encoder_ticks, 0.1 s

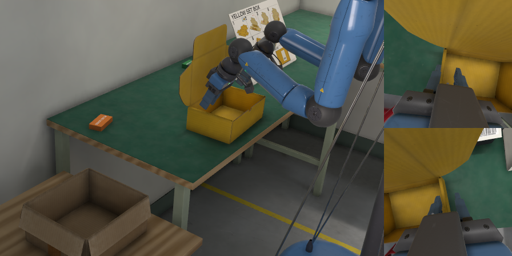R joints -18 -1 111 -8 -86 17, 500 -107 117, 43 -1 -90, -1 -100 0, 34. L joints -13 -2 112 -5 -86 11, 502 145 116, 42 -2 -91, -1 -100 1, 34. Torso joints 741. Base. Camera -269 1611 870, 44 -78 -46, -85 -52 8
1847,2038,3313,1962,1067,2246,34,1903,2029,3325,1993,1071,2176,34,741,0,0,2048

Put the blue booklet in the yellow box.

1856,2036,3315,1969,1070,2238,34,1894,2031,3323,1986,1069,2184,34,741,5,-39,2040
